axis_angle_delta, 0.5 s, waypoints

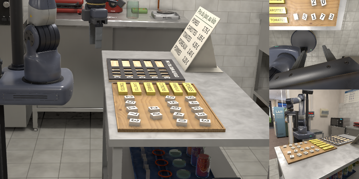R 267 -235 262, 0 0 -100, 30 -95 0, 56. Base. Camera 267 -1739 594, 9 95 -31, 100 -8 4

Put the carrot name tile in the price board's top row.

position: 11.6 11.6 -7.8; rotation: 0.01 -0.02 1.00 33.9; gripper: 4.6
base: 0.0 0.0 0.0
